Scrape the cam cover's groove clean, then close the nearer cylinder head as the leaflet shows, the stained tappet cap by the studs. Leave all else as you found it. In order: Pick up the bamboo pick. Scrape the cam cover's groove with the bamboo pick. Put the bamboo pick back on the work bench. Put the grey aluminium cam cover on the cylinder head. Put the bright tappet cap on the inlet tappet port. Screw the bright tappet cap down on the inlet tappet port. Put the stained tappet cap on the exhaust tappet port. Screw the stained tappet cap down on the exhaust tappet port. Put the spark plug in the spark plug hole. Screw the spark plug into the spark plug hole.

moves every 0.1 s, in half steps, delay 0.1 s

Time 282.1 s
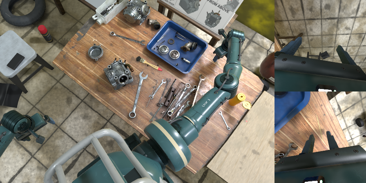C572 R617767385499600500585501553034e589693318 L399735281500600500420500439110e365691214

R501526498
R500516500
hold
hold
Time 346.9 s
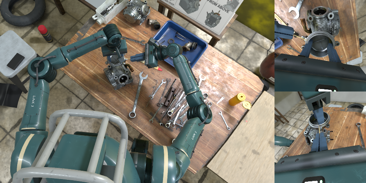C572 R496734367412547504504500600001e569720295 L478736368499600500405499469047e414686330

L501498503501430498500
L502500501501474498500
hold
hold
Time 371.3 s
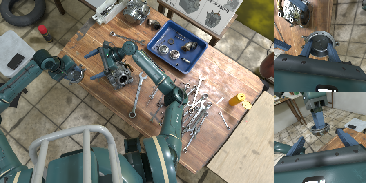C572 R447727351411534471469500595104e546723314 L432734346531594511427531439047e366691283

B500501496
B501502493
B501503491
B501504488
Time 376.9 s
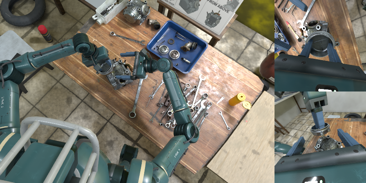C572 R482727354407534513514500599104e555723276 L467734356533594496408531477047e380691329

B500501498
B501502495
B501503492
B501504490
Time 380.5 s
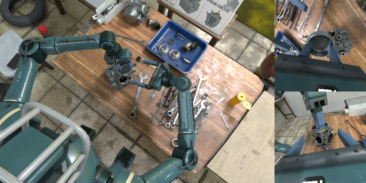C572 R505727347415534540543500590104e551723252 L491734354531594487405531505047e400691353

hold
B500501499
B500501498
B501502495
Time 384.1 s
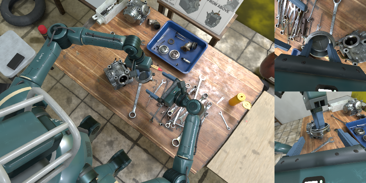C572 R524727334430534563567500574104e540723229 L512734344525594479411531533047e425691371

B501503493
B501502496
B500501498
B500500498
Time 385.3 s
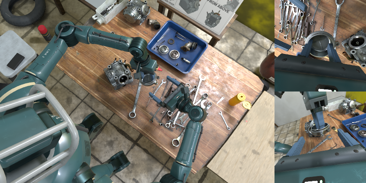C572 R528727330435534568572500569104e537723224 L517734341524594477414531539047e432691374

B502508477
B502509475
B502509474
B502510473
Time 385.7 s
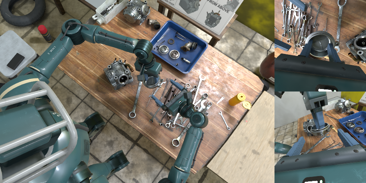C572 R532727326440534572577500564104e533723220 L522734338522594475416531545047e439691376

B502510473
B503510472
B503510472
B502510471
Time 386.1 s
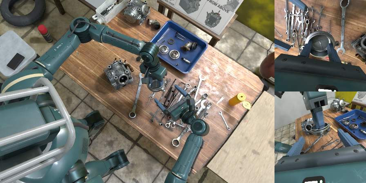C572 R535727321446534577582500557104e528723215 L527734333520594473420531552047e447691378

B502510472
B502510473
B502510474
B502509474
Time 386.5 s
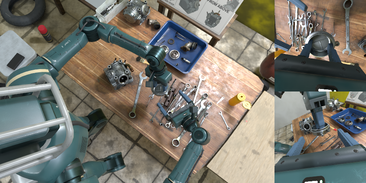C572 R539727315453534581586500550104e523723210 L531734328518594472425531558047e456691380

B502509476
B502508478
B502508480
B502507481
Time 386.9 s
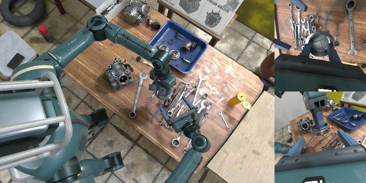C572 R542727310459534585590500544104e518723207 L535734324516594471430531564047e463691381

B501506483
B501505486
B501504489
B501503492
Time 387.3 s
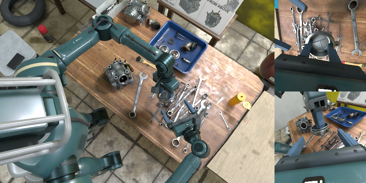C572 R543727306463534587592500539104e514723204 L537734320514594470433531567047e469691381

B500502494
hold
hold
hold
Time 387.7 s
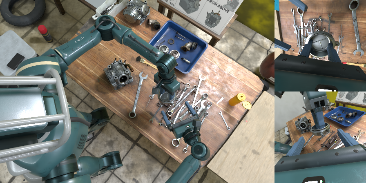C572 R544727305465534587593500537104e513723203 L538734319514594470434531568047e471691381

R489520524500500500492 L500500500
R478536547
R473538556
R477526554
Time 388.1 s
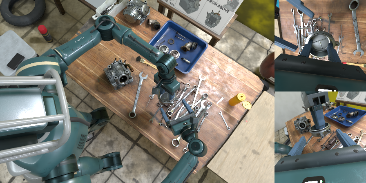C572 R541731310464534587593500538096e513725206 L538734319514594470434532568047e471691381

R478520552
R480518548
R489512528
R497504510
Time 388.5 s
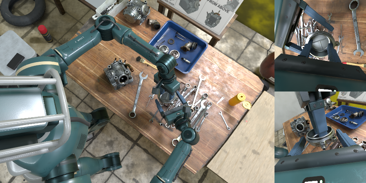C572 R537736321465534587593500538096e512728214 L538734319514594470434531568047e471691381

hold
hold
R498500499500500500470
hold
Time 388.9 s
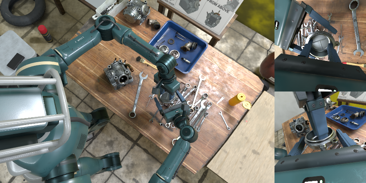C572 R536736323465534587593500538095e512728215 L538734319514594470434532568047e471691381

hold
R500500500
hold
hold
hold
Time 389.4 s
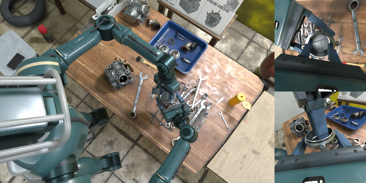C572 R536736322465534587593500537082e512728215 L538734319513594469434531568047e471691381

hold
L500500500500500500490
L500500500500500500490
L500500500500500500490
L500500500
hold
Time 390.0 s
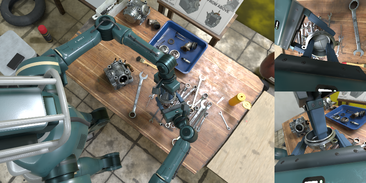C572 R536736322465534587593500538082e512728215 L538734319513594469434531568034e471691381

hold
L496478507
L491438520
L476420535497492501500
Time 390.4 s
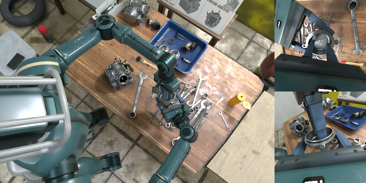C572 R536736322465534587593500538082e512728215 L537731320513594470434531568034e470690381

L454438550494480503500
L437472559490470506500
L426502562488462509500e413504566
L421520559484458512500
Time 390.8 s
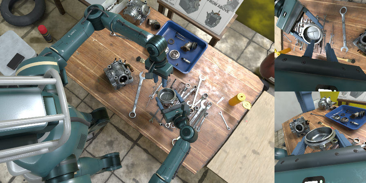C572 R536736322465534587593500538082e512728215 L527720331516593467423533555034e461686390

L418526560484456512500
R486490504505492480500 L418526560484456512500
R462476511515476444500 L418524560483458514500
R443466516522464420500e505490496 L419524562481458513500
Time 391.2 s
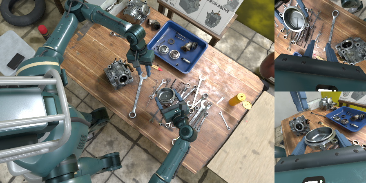C572 R534735323465536587590489541082e512728214 L510725344520590462407530523034e438689403

R437462518526460413500e507486499 L419524562481458513500
R437466518526458413500 L418524560482460515500
R436472517525456415500 L418524560482460515500
R436476517524454417500 L419524562482460515500
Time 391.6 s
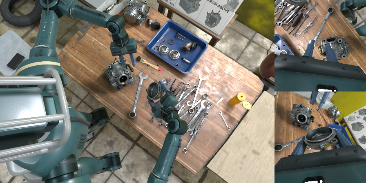C572 R521728327465543583548432556082e513726214 L493730358524587457403521489034e412690407

R438480516524452417500 L419524562482460515500
R440488517524450417500 L420524561480460516500
R440494517524448420500 L418524560479462518500
R440496517523448421500 L437518547485470515500
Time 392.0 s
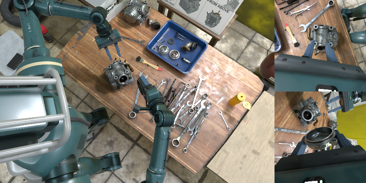C572 R507724331464551579479414546082e514724218 L475736371528583452409507458034e387686403

R440500517523446421500e508482523 L469508522
R440502517523444421500e509480525 L495502504499498502500e495506497
R440502517524442424500e507482529
R438502516523440426500e506482533 L500500500
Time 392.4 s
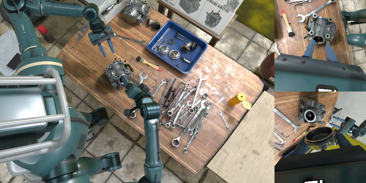C572 R495725334465558574421439511082e516721223 L469737376529582451414500449034e379684399

R438502516523438426500e507474536
R438502516522436428500e506474538 L500500500
R440502517522434428500
R441506515523434430500
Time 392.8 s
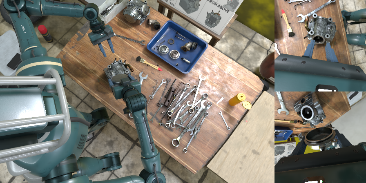C572 R481725338466565568408491462082e517716231 L469737376529582451414500450034e379684399

R441508515523432430500
R441514515522430432500
R438522516523428435500
R438534516522428437500
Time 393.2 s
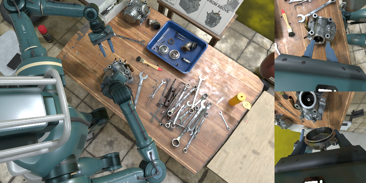C572 R468728341467571562447540426082e517710241 L469737376529582451414500450034e379684399

R438546516521426438500
R440554517521424438500
R440558517522424441500
R454546513517440454500
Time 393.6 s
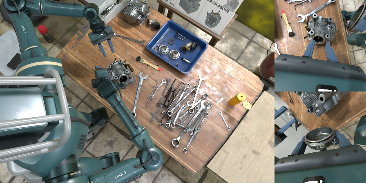C572 R455738345468577555516562423082e514706251 L469737376529582451414500450034e379684399

R477522503508470477500
hold
R501498498
hold
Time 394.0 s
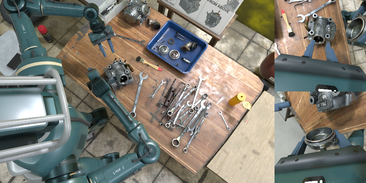C572 R451742346469578554540562432082e512705257 L469737376529582451414500450034e379684399

R503510502 L500500500500500500540
R507530504 L500500500500500500540
R511544504499500502500 L500500500500500500540
R513546505 L500500500500500500540
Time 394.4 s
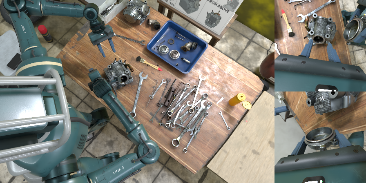C572 R451747347469579553540562432082e512706256 L469737376529582451414500450049e379684399

R513546505 L500500500500500500540
R512546507 L500500500500500500534
R511542504 L509516489
R510534503 L525548468498498499500
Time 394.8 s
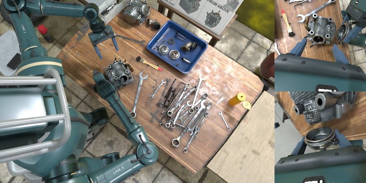C572 R454757348468579553539562432082e511712255 L470738375529582451414500450085e379684399

R510530503 L532564459
R507528504 L526558462
R505522503 L515538474500498500500
L506516490
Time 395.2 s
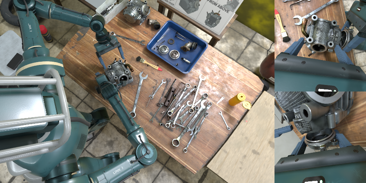C572 R456763349468578553539562432082e510715254 L475750368529582450414500449097e386686402

L501504498
hold
hold
L500500500500500500473
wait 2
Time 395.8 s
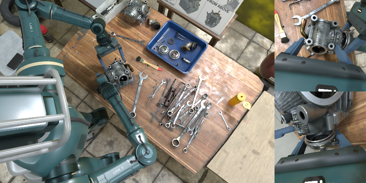C572 R456764349468578553539562432082e510716254 L476751367530582450414500448096e387686403

hold
hold
hold
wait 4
R506496506505498496500
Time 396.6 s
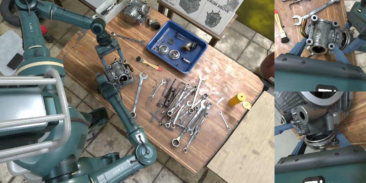C572 R456764349468578553539562432082e510716254 L476751367530582450415500448082e387686403

R514492512509498489500
R516494512510500483500
R514496508509500484500
R512498507507500492500
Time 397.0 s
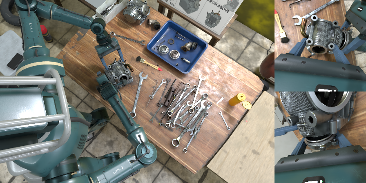C572 R459763351475578557545562436082e510714254 L476751367530582450415500448082e387686403

R512500507
R509504505
R503506502
R503508502
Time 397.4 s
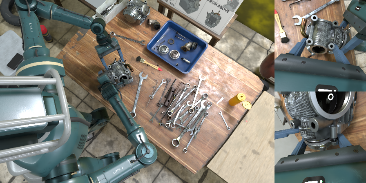C572 R460764352476577559546562437082e510714254 L476751367530582450415500448082e387686403

R503506502
R503506502494502506500
R502504501489502515500
R502504501488500516500
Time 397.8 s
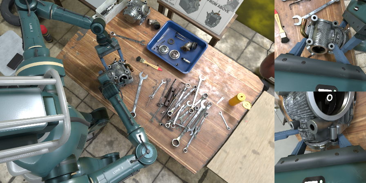C572 R461764352473578557544563435082e510714254 L476751367530582450415500448082e387686403

R503502502489500515500e499494506
R503502504
R501502503496500503500
hold
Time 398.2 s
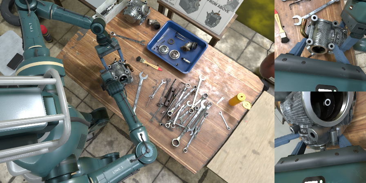C572 R461763353467578553539562432082e510713255 L476751367530582450415500448082e387686403

hold
R507500504499500502500
R513498505
R517498507
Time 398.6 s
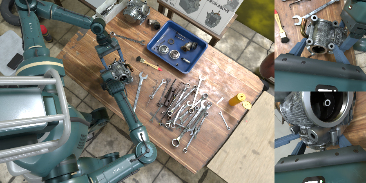C572 R461763353465578552538562431082e510713255 L476751367530582451415500448082e387686403

R519498511
R519498511500502500500
R522498510
R524498511
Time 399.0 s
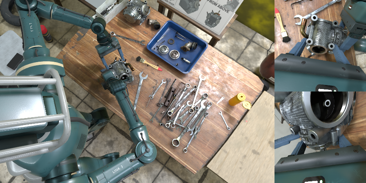C572 R462763353464578551539562432082e510713256 L476751368531582451415500447083e387686403

R525498512
R525498512
R525498512
L488500489499506502500
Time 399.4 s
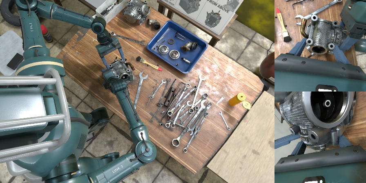C572 R463763354464578551540562432082e509713256 L477751368531582452416500446083e387686403

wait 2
R525498512
R527498513
R528498511
R528498511
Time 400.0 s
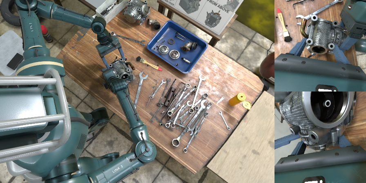C572 R463763354464578550540562433082e509713256 L477751369532582452416501446083e387686403

hold
hold
R530498512
R532498513
hold
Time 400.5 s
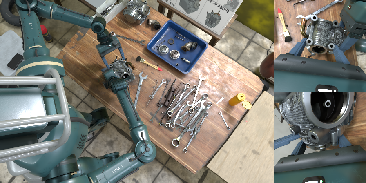C572 R463763355463578550540562433082e509714256 L477751369532582452416501446082e387686403

hold
R516498504
R502498497
R493498492
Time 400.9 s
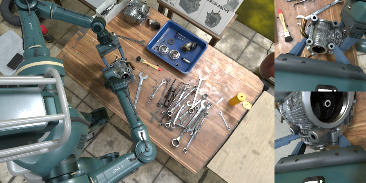C572 R463763354464578551540562433082e509714256 L477751369532582452416501446082e387686403

R491498491
R494498494
hold
hold
